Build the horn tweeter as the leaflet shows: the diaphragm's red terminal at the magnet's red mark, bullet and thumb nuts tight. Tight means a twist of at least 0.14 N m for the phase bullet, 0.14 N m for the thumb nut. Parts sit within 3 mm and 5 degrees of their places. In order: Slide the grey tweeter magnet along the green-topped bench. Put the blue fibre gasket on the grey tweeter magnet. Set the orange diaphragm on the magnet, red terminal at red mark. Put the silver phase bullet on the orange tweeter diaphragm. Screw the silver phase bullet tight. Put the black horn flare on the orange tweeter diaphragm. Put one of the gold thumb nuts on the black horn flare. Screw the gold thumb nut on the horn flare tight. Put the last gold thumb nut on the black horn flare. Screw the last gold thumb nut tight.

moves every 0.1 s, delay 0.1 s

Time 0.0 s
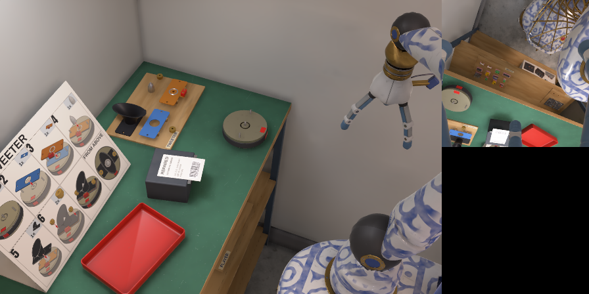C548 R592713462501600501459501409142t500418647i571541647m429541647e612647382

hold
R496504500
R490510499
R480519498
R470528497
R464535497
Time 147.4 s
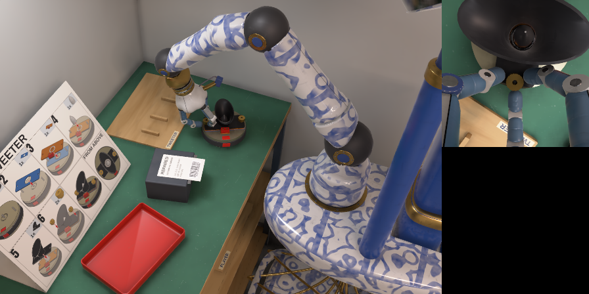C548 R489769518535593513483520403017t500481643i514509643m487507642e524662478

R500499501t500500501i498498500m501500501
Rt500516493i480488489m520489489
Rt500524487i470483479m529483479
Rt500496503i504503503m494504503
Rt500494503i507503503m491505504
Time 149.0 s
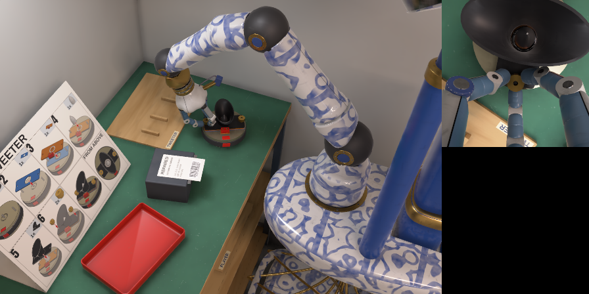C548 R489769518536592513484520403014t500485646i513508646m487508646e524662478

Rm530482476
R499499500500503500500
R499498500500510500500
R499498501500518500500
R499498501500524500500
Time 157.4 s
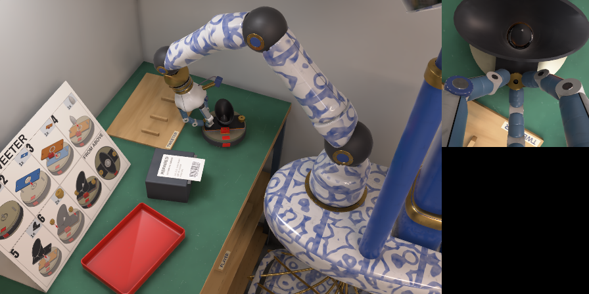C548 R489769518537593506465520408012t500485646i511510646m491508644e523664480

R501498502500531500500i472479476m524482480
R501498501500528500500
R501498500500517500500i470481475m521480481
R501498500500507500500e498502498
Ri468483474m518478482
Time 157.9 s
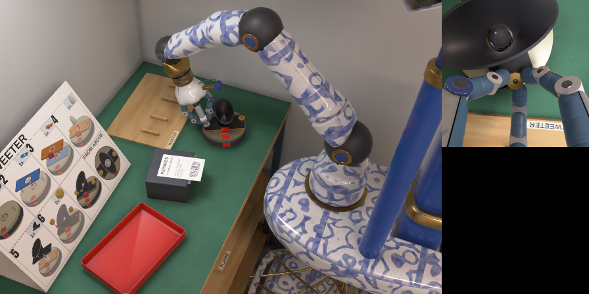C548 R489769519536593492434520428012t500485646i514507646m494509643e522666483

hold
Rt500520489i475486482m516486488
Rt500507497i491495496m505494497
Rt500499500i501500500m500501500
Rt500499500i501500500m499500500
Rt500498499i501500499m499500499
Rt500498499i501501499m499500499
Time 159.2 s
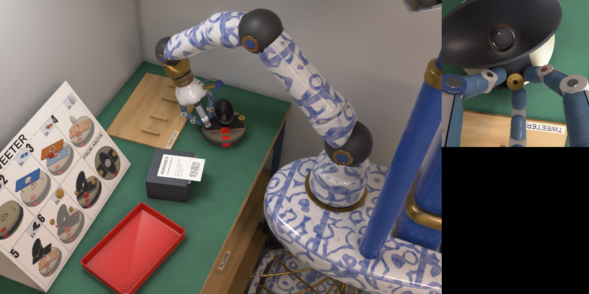C548 R489769519537593499448520417021t500480646i518510646m490511644e522665481

R501500498500468499500
R501500498501473499500m499501500
R500500498501479500500m499501501
R501499500500487500500
Rt500500501i498499500m495498503
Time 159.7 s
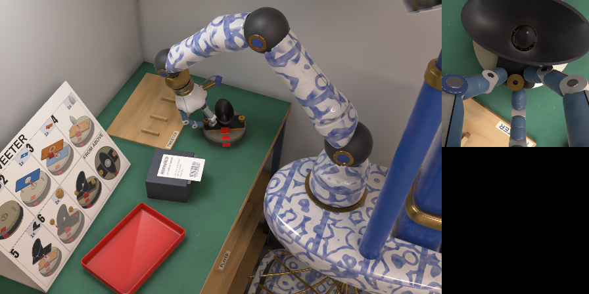C548 R489769518535592515489520403022t500481646i518510646m488513645e524662478

R500500500500499500500t500503501i496498500
Ri496498500m495498501
Rt500504500i496498500
Rt500505500i499500500
Rt500507497i490495495m510494496
Rt500512494i483491490m517490492
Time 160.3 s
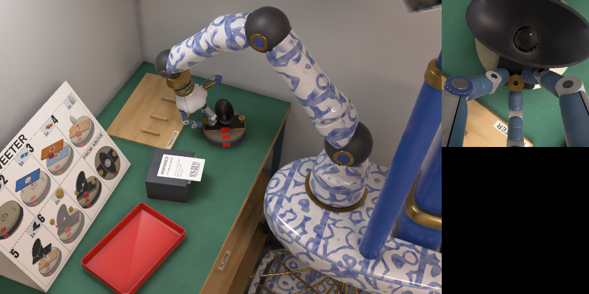C548 R489769518535592515489520403020t500484647i515508647m482510646e525662478

Rt500513493i482490489m517490491
Rt500515491i479488486m517491490
R500499500500501500500t500517490i476486484m519490488
R500499500500503500500
R500499500500511500500
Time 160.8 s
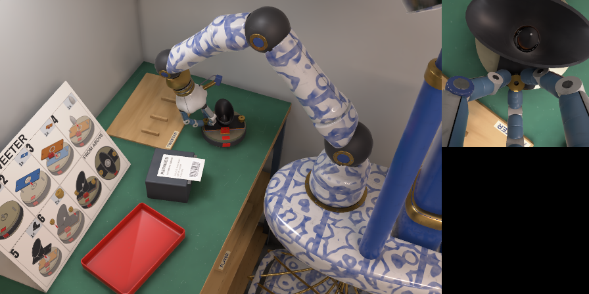C548 R489769518536592514486520403013t500486646i514507646m488507644e524662478

R500499500500520500500t500518489i475486482m520489487
R499499501500527500500t500521488i472485479m522488485
R499499501500530500500t500523485i468484475m524485482
R499498501500530500500t500524485i466485474m524483481
R499498501500527500500
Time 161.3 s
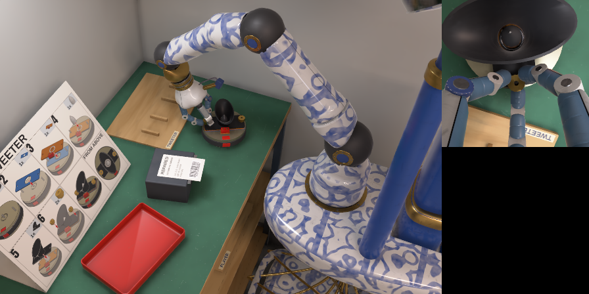C548 R489769519537593496442520421013t500486645i516502646m492511643e522666482

R499498500500517500500i465489474m521480482
R499498499500507500500t501523485i464491474m520478482
hold
Rt501523485i463493474m518476482
Rt501518490i470491481m517484487
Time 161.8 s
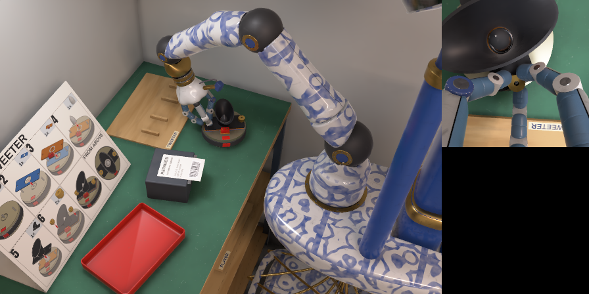C548 R490769519536593492433520428013t500487645i516501646m492511643e522666483

Rt500506497i489498495m505493497
Rt500499500i501500500m500501500
Rt500499500i501501500m499500500
Rt500499500i501501500m499501500
Rt500499499i501502499m498501499
Rt500499499m498501500
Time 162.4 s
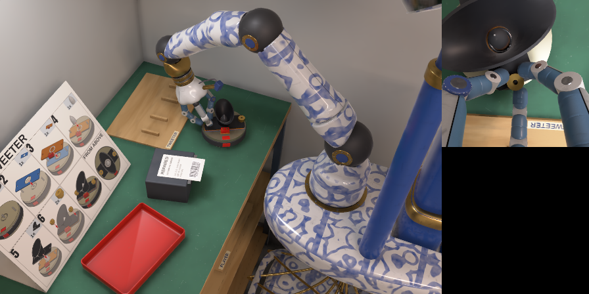C548 R489769519537593492434520428019t500482646i519502646m491512644e522666483

hold
R500499500500498500500m500500501
R500499499500487500500t500501499m501500500
R500500499500474500500
R500500498500468500500
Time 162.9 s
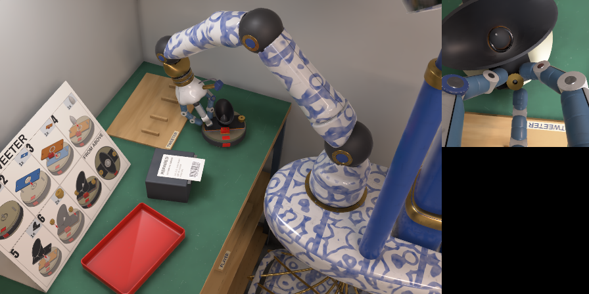C548 R489769518537593497443520420021t500482645i520503645m490513644e522665482

R501500498500468499500
R501499498500473500500
R500500499500479500500t500501500
R500500499501488500500
R500500500501495500500t500499502i495506501m494496503
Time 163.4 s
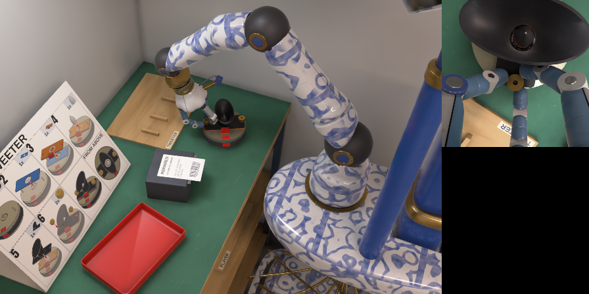C548 R489769518535592514487520403020t500482645i520503645m490513644e525662478

Rt500501502i494505501m496495503
Rt500497501i494503501m498495502
Ri495499500m502496500
Rt500499500i499500500m502498500
Rt500512496i487493493m512492493
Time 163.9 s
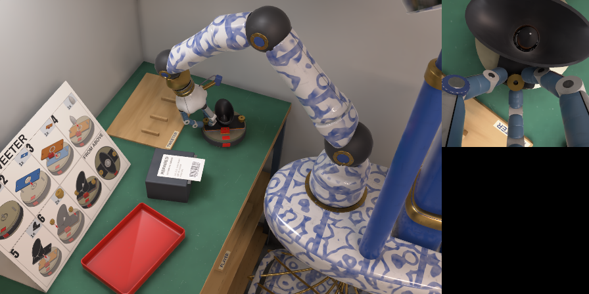C548 R489769518535592515489520403020t500480646i515508647m486508647e525662478

Rt500522490i475487483m524486483
Rt500527484i467482473m531482473
Rt500524485m530483475
R501499500500501500500m529485478
R501499500500503500500i467482473m528486480
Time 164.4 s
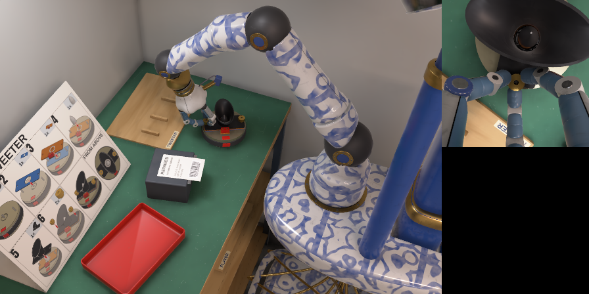C548 R489769518535593515488520403012t500486645i514507646m489505644e525662478

R500499500500511500500
R500499500500519499500
R500499501500527499500e492508505
R501498501500531500500
R501498500500531500500i465486473m525484480
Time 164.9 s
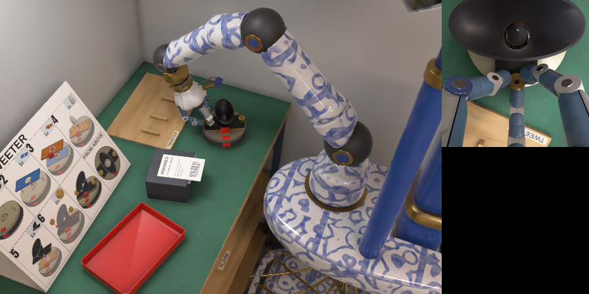C548 R489769519538593502455520413013t500486645i517504647m492508644e522665481

R501498500500527500500m523482481
R500498499500517500500i462488471
Ri462489471m522478481
R499498498499502500500
Rt501522486i461491471m521477481
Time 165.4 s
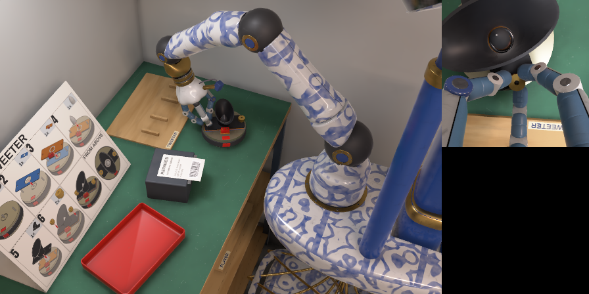C548 R489769519536593492434520428013t500486644i517502646m493511644e522666483

hold
Rt501517490i468490478m518484486
Rt500506497i488497495m506493496
Rt500499500i501500500m500500501
Rt500499500i501501500m499501500
Rt500499500i501501500m499501500
R500499499t500499499i501502499m499501499
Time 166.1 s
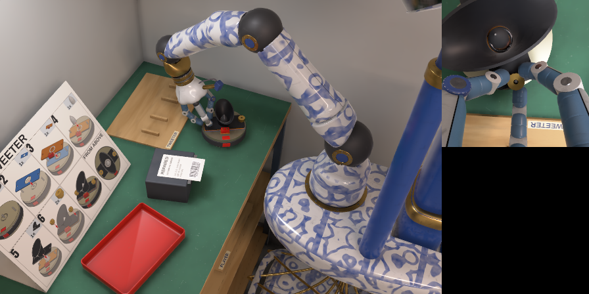C548 R489769519536593492434520428019t500483645i519502647m491512645e522666483

Rt500498499i502503499m497502499
hold
Ri502501500m498501500
Ri501501500m498500501
R500500500500499500500t500498501i501504500m495499502
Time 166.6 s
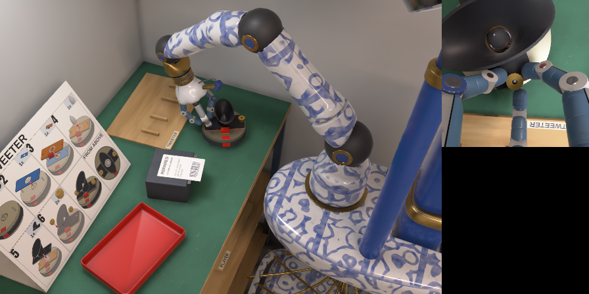C548 R489769519537593492434520428023t500481645i521505646m488514644e522666483

R500500499500492500500t500497501i500506500m493499502
R500500499500485500500t500496502m493499502
R500499499500484500500i500504500
R500499500501486500500t500498501
R501500499501488500500
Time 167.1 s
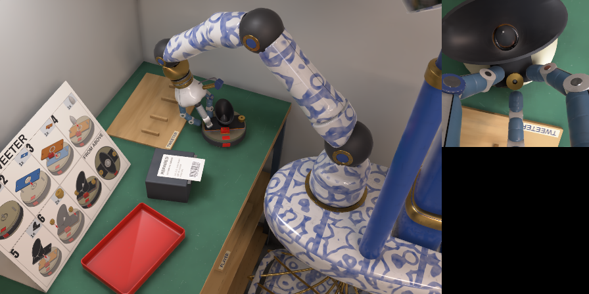C548 R489769519538593501452520415031t500477647i521512646m480512646e522665481

R500500499500489500500m499500500
R500500500500493500500
hold
hold
hold
R497492499
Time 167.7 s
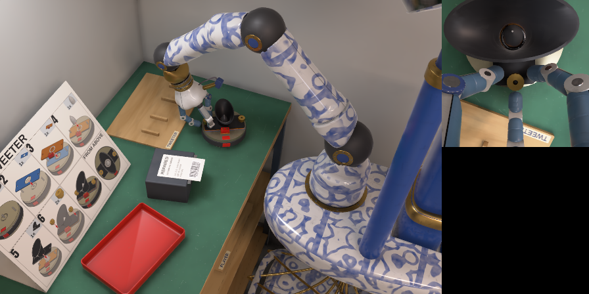C548 R489769518538593504459520411032t500476647i521512646m480512646e523664480

R494485499
R492478499
R491474499500500502500t500497500i502502500m497501500
R491469499499500506500t500491500i507504500m492504500
R492466499499500510500t500486500i511507500m488507500
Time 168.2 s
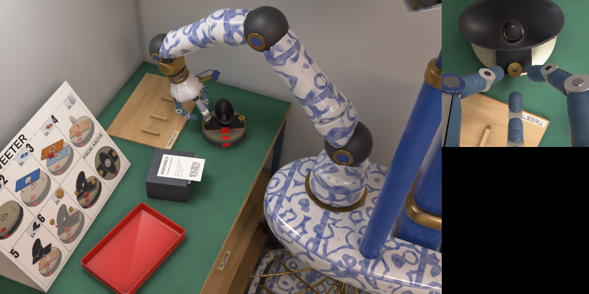C548 R485757518534594504459518411038t500473647i523513646m477513647e526661479

R493466500499500514500
R494467500498500516500
R495468499498500516500
R496470499498500515500
R497477499499500512500
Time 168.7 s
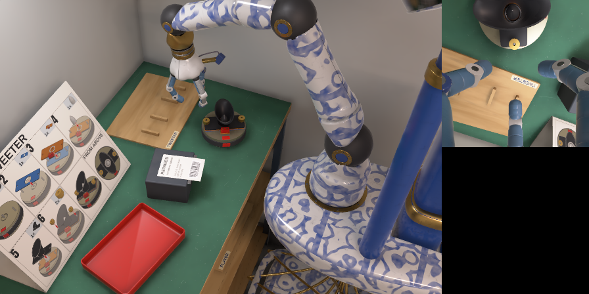C548 R481742517510599501456506410060t500462647i532519646m467519647e541650475

R498485500499500508500
R498493500
hold
hold
hold
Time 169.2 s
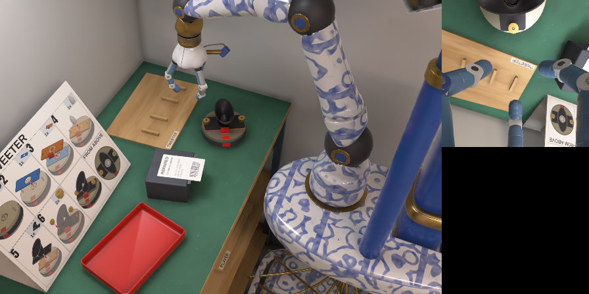C548 R480736517500600500456500410060t500462647i532519646m467519647e545649474

hold
hold
hold
hold
hold
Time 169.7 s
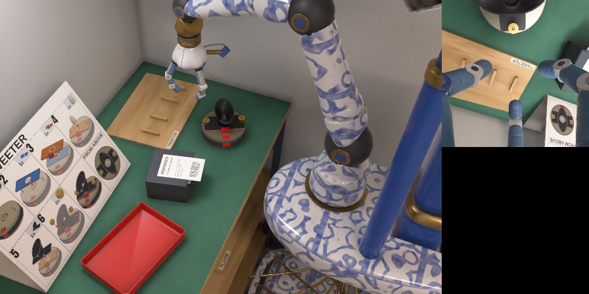C548 R480736517501600500456500410060t500462647i532519646m467519647e545649474

hold
hold
hold
hold
hold
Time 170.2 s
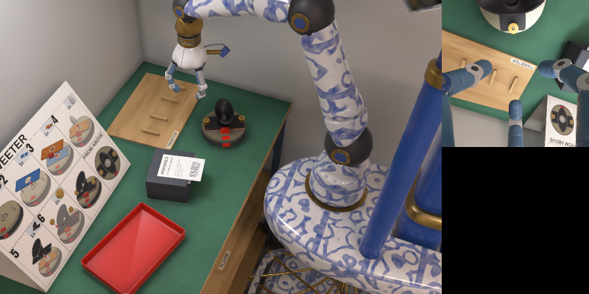C548 R480736517501600500456500410060t500462647i532519646m467519647e545649474

done
